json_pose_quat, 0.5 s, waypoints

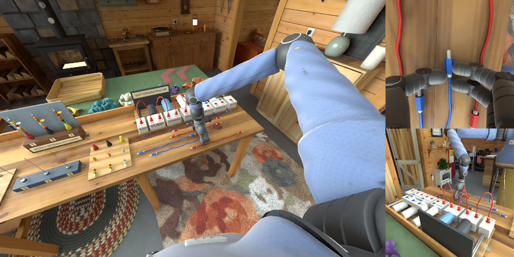R 721 -258 5, 3 -19 -98, -99 -12 -1, 7, tips 0 -16 158, 15 13 160, -15 14 159. Base. Head -16 46. Camera 118 -11 759, 67 -20 -71, -28 -96 1
{"arm": {"position": [0.721, -0.258, 0.005], "rotation": [0.063, 0.744, -0.661, 0.075], "gripper": 0.007, "thumb": [0.000, -0.016, 0.158], "index": [0.015, 0.013, 0.160], "middle": [-0.015, 0.014, 0.159]}, "base": [0.000, 0.000, 0.000], "head": [-0.279, 0.802]}

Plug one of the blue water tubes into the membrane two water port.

{"arm": {"position": [0.721, -0.262, 0.059], "rotation": [-0.019, 0.742, -0.667, 0.070], "gripper": 0.000, "thumb": [0.000, -0.011, 0.156], "index": [0.015, 0.008, 0.158], "middle": [-0.015, 0.010, 0.158]}}
